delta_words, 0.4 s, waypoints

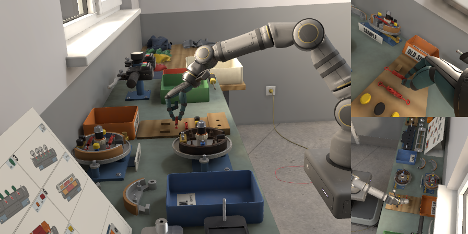R -21 419 1171, -1 95 -31, -100 -1 -1, 0, tips 13 29 104, 13 47 105, 6 37 54. Base. Camera 463, -2 34 94, 100 5 0

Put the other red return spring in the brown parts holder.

R left 3 down 22 away 12 tipaway 0 close 1t501509497i501491497m500500500 B501500500
